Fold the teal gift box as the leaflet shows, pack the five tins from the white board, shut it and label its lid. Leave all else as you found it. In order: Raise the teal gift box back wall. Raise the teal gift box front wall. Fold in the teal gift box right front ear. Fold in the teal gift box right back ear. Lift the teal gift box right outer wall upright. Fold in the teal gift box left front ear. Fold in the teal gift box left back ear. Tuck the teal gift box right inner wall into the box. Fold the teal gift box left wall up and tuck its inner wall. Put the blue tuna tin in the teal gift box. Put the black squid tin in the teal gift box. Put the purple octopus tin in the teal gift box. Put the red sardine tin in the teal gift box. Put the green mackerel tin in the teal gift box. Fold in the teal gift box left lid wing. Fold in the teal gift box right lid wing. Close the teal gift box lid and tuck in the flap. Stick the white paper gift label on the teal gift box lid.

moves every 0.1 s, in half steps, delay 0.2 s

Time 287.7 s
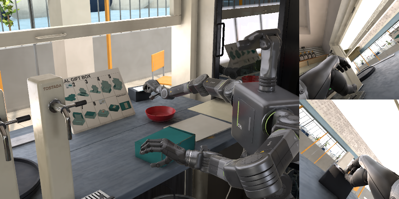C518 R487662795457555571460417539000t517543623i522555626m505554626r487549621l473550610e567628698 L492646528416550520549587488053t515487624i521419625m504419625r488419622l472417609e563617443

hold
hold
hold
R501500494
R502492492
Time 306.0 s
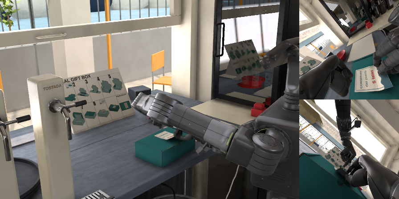C518 R523659602442555561456417534000t516542623i520552625m502551624r488546620l473550610e613665624 L505654619511596525463527411000t521456580i517453624m506457575r490460566l478462560e507597513

L501496496
hold
hold
Rm502491496r501496498
hold
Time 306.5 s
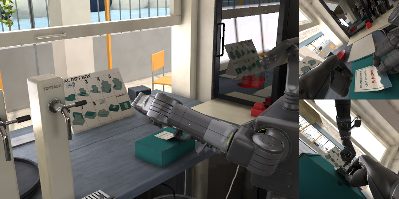C518 R523659602442555561456417534000t516542623i520552625m502551624r488546620l473550610e613665624 L505654618511596525463527411000t521456580i517453624m506457575r490460566l478462560e506596513

hold
L501508499
Rt501526487 L503518497
L504526496
L504522496
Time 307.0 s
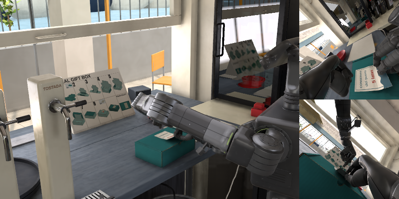C518 R523659602442555561456417534000t516542623i520552624m503551624r488546620l473550610e613665624 L504655618511596525463527411000t521456580i517453624m506457575r490460566l478462560e506597513

L503518497
L501512499
L501512499
Rt500526487r501495497 L501508499
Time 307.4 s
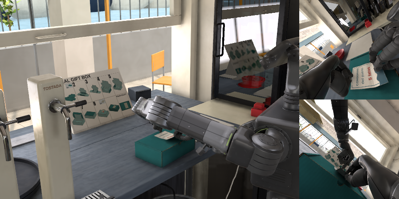C518 R523659602442555561456417534000t516542623i520552624m503551624r488546620l473550610e613665624 L505660618511596525463527411000t521456580i517453624m506457575r490460566l478462560e506600513

L501506499
hold
hold
Rt500514495i500489495m501496498r501498499 Li500498501
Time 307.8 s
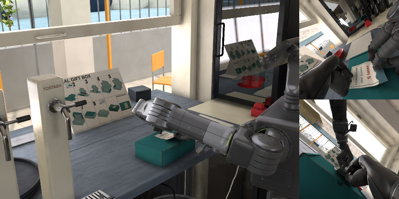C518 R523659602442555561456417533000t515542623i520551624m503551624r488546619l473550610e613665624 L505661618511596525463528411000t521456580i517453624m506457575r490460566l478462560e505600513

Rt501500500i500499500m500499500r500500501
Rt500499500i500501500m500501500r500501500l500501500
Rt500499500i499502500m500502500r500502500l500502500
Rt500499500i499502500m500503500r500503500l500503500 Li499498501
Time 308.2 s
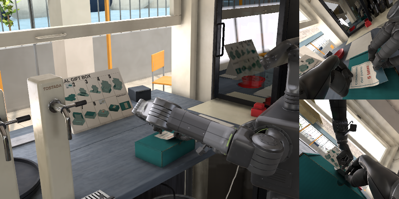C518 R523659602442555561456417534000t516540624i521552625m503551625r488546620l473550610e613665624 L505661618511596526463528411000t521456580i518453624m506457575r490460566l478462560e505600513

Rt500498500i500503500m500503500r500503500l500504500
Rt499490500i500509500m500510500r499514501l500511500
Rt499488500
Rt499488500i500507501m501508501r499512501 Li499497501
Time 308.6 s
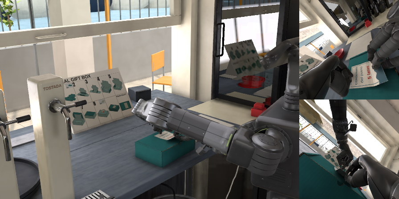C518 R523659602442555561456417534001t516538624i520555625m503554624r488549620l473553609e613665624 L505661618511596525463528411000t521456580i517453624m506457575r490460566l478462560e505601513

Rt499492500r500506501l500506500
Rt499492501 Li499496501
R501498499
R499496499
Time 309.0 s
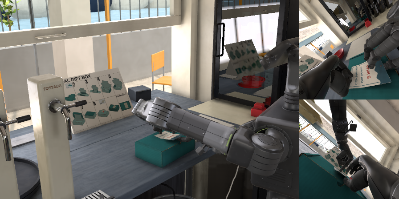C518 R523658602442555561457416534018t516530623i521563626m503564625r487563621l473564610e613664624 L505661618511596525463528412000t521456580i517453624m506457575r490460566l478462560e505600513

R499494499 Li499495501
R500494500t499495501
R499494501t499496501
R501494499 Li499494502
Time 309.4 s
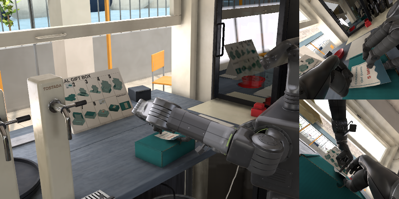C518 R523658602442555561456417534022t515527624i521563626m504564625r487564621l473566610e613664624 L505661618511596525463528411000t521456580i517453624m506457575r490460566l478462560e505601513

R507496493t499499500
R513498490t499500500
R517498486t499501500
R518496481t499501500
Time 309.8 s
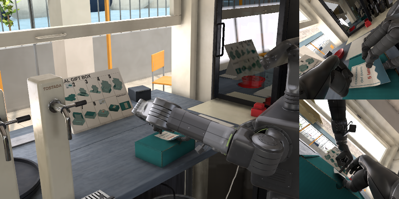C518 R523657602443555561456417534023t515525625i521563626m504564625r487564621l473566610e613664624 L505661618511596525463528412000t521456580i517452625m506457575r490460566l478462560e505600513

R519496480t499501500
R518496478t499502500 Li499499500
R519496480t500502500
R521498478t501502500 L501504499
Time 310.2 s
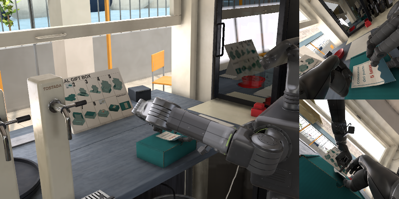C518 R526657600442555561456417534022t514527625i521563626m504564625r487564621l473566610e613666623 L505661618511596526463528411000t521456580i517448626m506457575r490460566l478462560e505600513

R522500480 Li500502499
R519498483 Li500503499
R510498490
Li500504499
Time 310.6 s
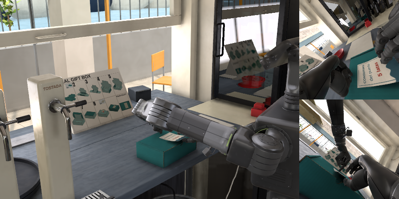C518 R530657596442555561456417534020t515529625i521563626m504564625r487564621l473566610e614668621 L505661618511596526463528412000t521456580i517448625m506457575r490460566l478462560e505601513

hold
hold
Li500503499
hold
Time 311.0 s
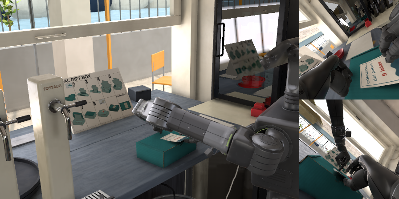C518 R531657595442555561456417534020t515529625i521563626m504564625r487564621l473566610e613668621 L505661618511596526463528412000t521456580i517449625m506457575r490460566l478462560e505601513

R501498496 Li500503499
hold
Li500504499
hold
R500498497 Li501506498
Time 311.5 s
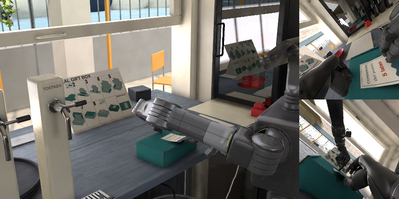C518 R531657595442555561456417534020t515529625i521563626m504564625r487564621l473566610e613668621 L505661618511596526463528412000t521456580i517450625m506457575r490460566l478462560e505601513

hold
R500494497e503508494 L501498496i501505498
R500490497e505512491 L501490496
R499486499e505512491 L504480496i500502499
R496488502e504510493 L508470494i499497501
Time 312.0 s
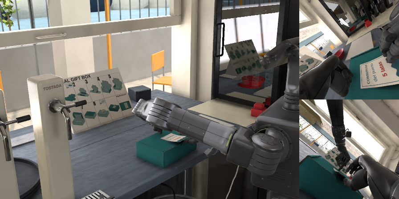C518 R530657595442555561456417534020t515529625i521563626m504564625r487564621l473566610e614669620 L505661618511596525463528411000t521456580i518455623m506457575r490460566l478462560e505600513

R494490506e504508496 L511468491i499496502
R492494509 L514466486
R492496509 L512470487
R490496507
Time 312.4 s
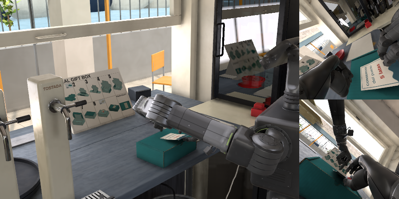C518 R529655596442555561456417534020t515529625i521563626m504564625r487564621l473566610e614671619 L506656617511596525463527411000t521456580i517453624m506457575r490460566l478462560e506595511

R492498506
hold
R500498500
hold
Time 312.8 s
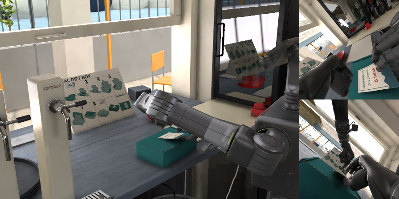C518 R527655598442555561456417534020t515529625i521563626m504564625r487564621l473566610e614670619 L507653616511596525463527411000t521456580i517452624m506457575r490460566l478462560e506594511

hold
hold
hold
R497498503 L506500494
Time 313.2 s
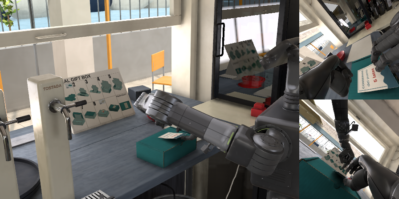C518 R527655598442555561456417534020t515529625i521563626m504564625r487564621l473566610e614670620 L507653616511596525463527411000t521456580i517452624m506457575r490460566l478462560e506594511

R492498506 L510502490
R490498507 L512504487
R490498507 L512504487
R492498509 L512504487
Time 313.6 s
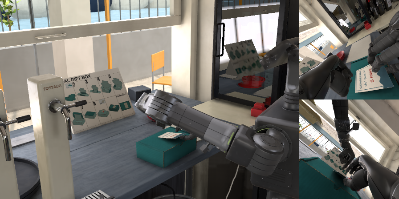C518 R526655599442555561456417534020t515529625i521563626m504564625r487564621l473566610e614670620 L509654615511596525463527411000t521456580i517452624m506457575r490460566l478462560e505593509

R492500509 L511504488
L508502491
L504500496
hold
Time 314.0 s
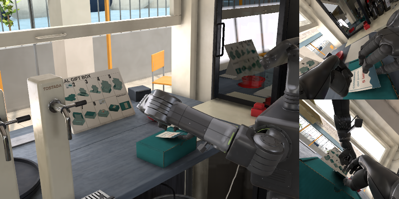C518 R524655601442555561456417534020t515529625i521563626m504564625r487564621l473566610e614669620 L510655613511596525463527411000t521456580i517452624m506457575r490460566l478462560e505592508

hold
L503510497
L503520497
L501524499
L500516497
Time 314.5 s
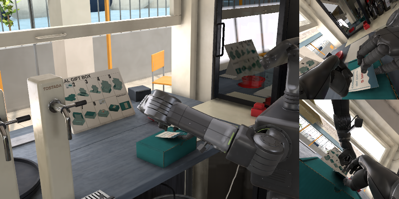C518 R524655601442555561456417534020t515529625i521563626m504564625r487564621l473566610e614669620 L511657613511596525463527411000t521456580i517452624m506457575r490460566l478462560e504594508

L501512499
L501510499
L501510499
L501508499i500499500
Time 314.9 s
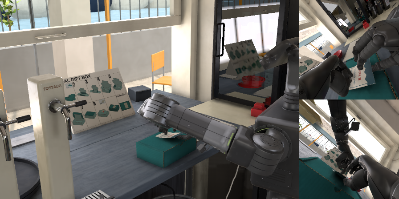C518 R524655601442555561456417534020t515529625i521563626m504564625r487564621l473566610e614669620 L511660613511596525463527411000t521456580i517452624m506457575r490460566l478462560e504596508

Rt500501500 L501508499
hold
R503498497 L501508499500500500500i499497501
R506498494 Li499496502
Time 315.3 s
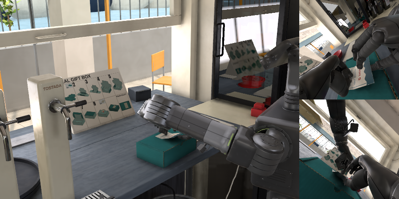C518 R524655601442555561456417534019t515529625i521563626m504564625r487564621l473566610e614669620 L511661613511596526463528412000t521456580i517452624m506457575r490460566l478462560e504596508

R508500491 Li500501500
R508500491 Li500499501
R508500491 L501506499i500501500
R510500490
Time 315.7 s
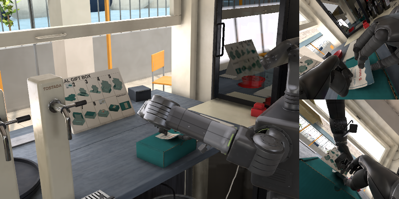C518 R526655599442555561456417534019t515530625i521563626m504564625r487564621l473566610e614670620 L511661613511596526463528412000t521456580i517453624m506457575r490460566l478462560e504597508

R512500487e500500500
R517498486 Li500499500
R519496483
R522498480
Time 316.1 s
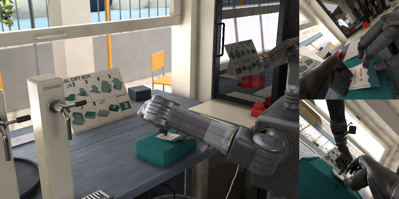C518 R528655598442555561456417534019t515530625i521563626m504564625r487564621l473566610e614670619 L511661613511596526463528412000t521456580i517453624m506457575r490460566l478462560e504597508

R522498477 Li500499500
R521498478e504516487
R514496486e504514487
hold
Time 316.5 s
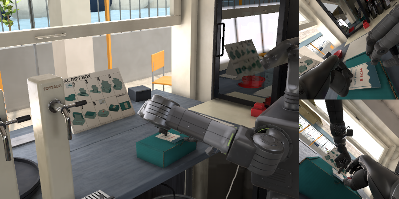C518 R532655594442555561456417534019t515530625i521563626m504564625r487564621l473566610e615672617 L511661613511596526463528412000t521456580i518454624m506457575r490460566l478462560e504597508

hold
hold
R510508490e511518488 L497506500i499498501
R517518483e524532475 L490506504
R515538484e531534477 L486506509
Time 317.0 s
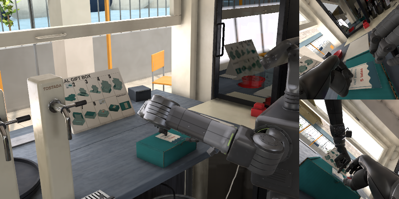C518 R533655593442555561456417534019t515530625i521563626m504564625r487564621l473566610e616674616 L511661613511596526463528412000t521456580i518454624m506457575r490460566l478462560e504597508

R507550493 L483506509i499496501
R501560499 L485508510
R499558501 L483508512i499496501
R496544504 L486508512
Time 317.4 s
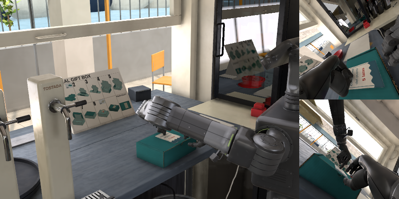C518 R535663591442555561456417534019t515530625i521563626m504564625r487564621l473566610e622680612 L508661615511596526463528412000t521456580i517453624m506457575r490460566l478462560e504599510

R493528507 L486508509
R494510506 L496508501i499495502
R497504503 L504508493
L515508484i499494502
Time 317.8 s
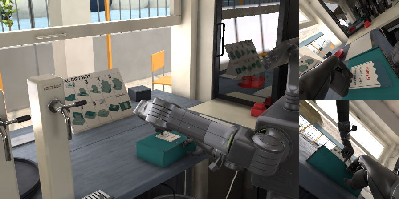C518 R534671592442554561456416534019t515530625i521563626m504564625r487564621l473566610e625681612 L506661617511596526463528412000t521456580i518454624m506457575r490460566l478462560e505600512

L525510477
L531510474
L532508472499500501500
L532508472i500501500
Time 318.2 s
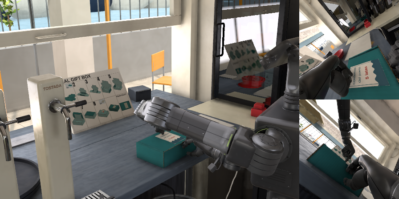C518 R534671592442555561456417534019t515530625i521563626m504564625r487564621l473566610e625681612 L508661614511596526463529412000t521456580i516447626m506457575r490460566l478462560e503597508

L529508473
L529508473i500503499
L529508473i500504499
L531508471i501505499
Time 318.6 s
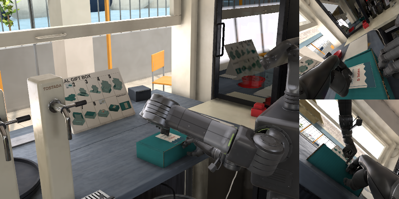C518 R534671592442555561456417534019t515530625i521563626m504564625r487564621l473566610e625681612 L513661610510596527463529411000t521456580i516445626m506457575r490460566l478462560e503594504

L529508473i501506498
L529508473i501507498
L529508473i501509497
L529508473i501509497
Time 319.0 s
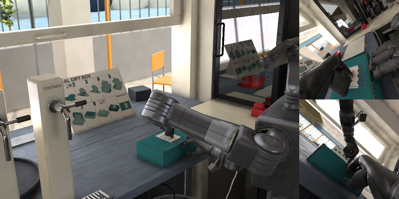C518 R534671592442555561456417534019t515530625i521563626m504564625r487564621l473566610e625681612 L518661605510596527463529411000t521456580i516447626m506457575r490460566l478462560e502591501

L525508474
Rm501500500 L521508478
L518508481i501505498
hold
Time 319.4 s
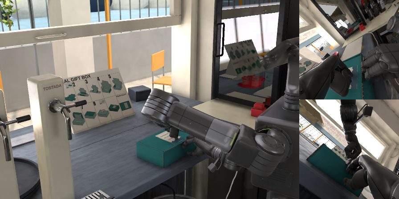C518 R534671592442555561456417534019t515530625i521563626m504564625r487564621l473566610e625681612 L523661601510596527463528411000t521456580i517453624m506457575r490460566l478462560e502588498

hold
L504508496i501504498
Rm499500500
Li501505498
L498508490i500504499
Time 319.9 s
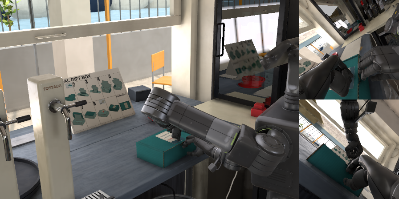C518 R534671592442555561456417534019t515530625i521563626m504564625r487564621l473566610e625681612 L524661600510596526463528411000t521456580i518454624m506457575r490460566l478462560e502588498

L490508482i500503499
L477508478
L466508484i500503499
L463506498
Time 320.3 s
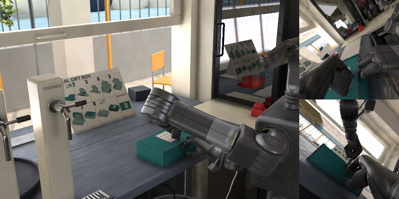C518 R534671592442555561456417534019t515530625i521563626m504563625r487564621l473566610e625681612 L522661598510596526463528411000t521456580i517453624m506457575r490460566l478462560e501588495

L461506515
L461506529i500501500
L461506535
L461506535
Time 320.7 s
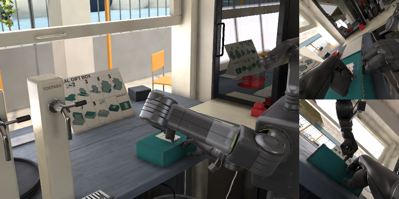C518 R534671592442555561456417534019t515530625i521563626m504563625r487564621l473566610e625681612 L515661600511596526463528411000t521456580i518456623m506457575r490460566l478462560e501591496

L461506535i499500500
L461506535i500499500
L463506536
L465508536i499496501
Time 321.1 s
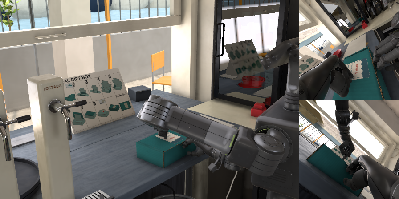C518 R534671592442555561456417534019t515530625i521563626m504563625r487564621l473566610e625681612 L508661606511596526463528411000t521456580i518457623m506457575r490460566l478462560e501595502

L474506539i499494502
R500498500 L492508540i498493502
L514508541
L530508538i498493502
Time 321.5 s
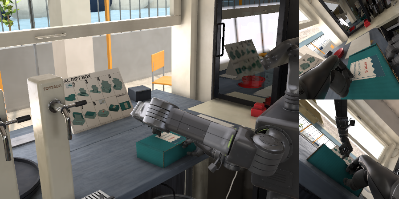C518 R534671592442555561456417534019t515530625i521563626m504563625r487564621l473566610e625681612 L503661614511596526463528411000t521457580i518456623m506457575r490460566l478462560e503599509

L539508537
L542508526i498492502
L544508506i499494502
L545510485
